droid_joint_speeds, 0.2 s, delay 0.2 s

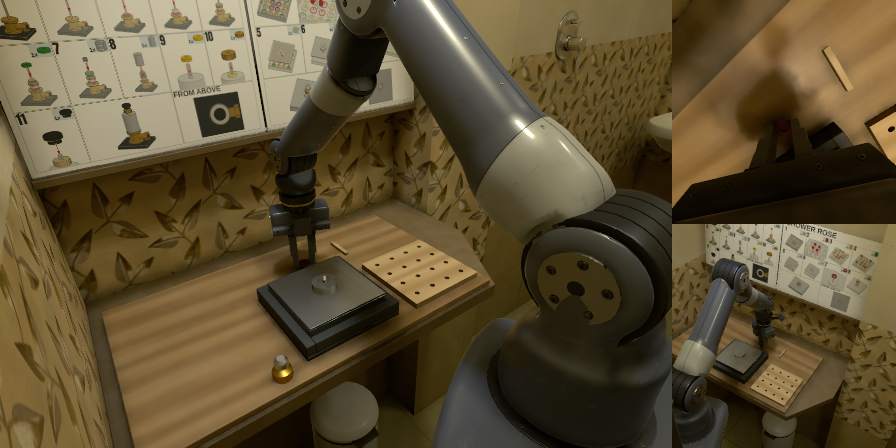R joints 21 55 76 0 49 27, 539 -182 37, -1 1 -100, -74 -67 0, 23. Torso joints 520. Base. Camera 109 390 492, 46 -75 -47, -87 -50 -5

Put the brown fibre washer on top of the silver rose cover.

[-0.12, -0.55, 0.63, 0.00, -0.09, 0.12, 0.84, -0.001, 0.000, 0.000, 0.00]
